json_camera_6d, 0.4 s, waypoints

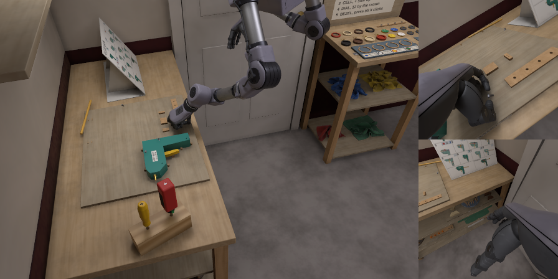R 149 -475 1676, 6 99 14, -75 -5 66, 96, tips 15 -12 123, 26 105 124, 5 106 125, -16 106 122, -40 102 103. L -130 -66 1513, 7 58 81, 99 -15 3, 11, tips 15 -28 108, 22 -65 110, 5 -43 74, -11 -40 66, -27 -37 59. Base. Camera 1846, -4 -73 -68
{"right": {"position": [0.149, -0.475, 1.676], "rotation": [-0.660, 0.141, -0.737, -0.749, -0.051, 0.661], "gripper": 0.096, "thumb": [0.015, -0.012, 0.123], "index": [0.026, 0.105, 0.124], "middle": [0.005, 0.106, 0.125], "ring": [-0.016, 0.106, 0.122], "little": [-0.040, 0.102, 0.103]}, "left": {"position": [-0.130, -0.066, 1.513], "rotation": [-0.141, -0.799, 0.584, 0.988, -0.154, 0.027], "gripper": 0.011, "thumb": [0.015, -0.028, 0.108], "index": [0.022, -0.065, 0.110], "middle": [0.005, -0.043, 0.074], "ring": [-0.011, -0.040, 0.066], "little": [-0.027, -0.037, 0.059]}, "base": [0.000, 0.000, 0.000]}

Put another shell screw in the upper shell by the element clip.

{"right": {"position": [0.149, -0.475, 1.676], "rotation": [-0.660, 0.141, -0.738, -0.749, -0.050, 0.661], "gripper": 0.096, "thumb": [0.015, -0.012, 0.123], "index": [0.026, 0.105, 0.124], "middle": [0.005, 0.106, 0.125], "ring": [-0.016, 0.106, 0.122], "little": [-0.040, 0.102, 0.103]}, "left": {"position": [-0.130, -0.066, 1.514], "rotation": [-0.141, -0.799, 0.585, 0.988, -0.155, 0.027], "gripper": 0.006, "thumb": [0.015, -0.032, 0.108], "index": [0.022, -0.060, 0.109], "middle": [0.005, -0.043, 0.074], "ring": [-0.011, -0.040, 0.066], "little": [-0.027, -0.037, 0.060]}, "base": [0.000, 0.000, 0.000]}
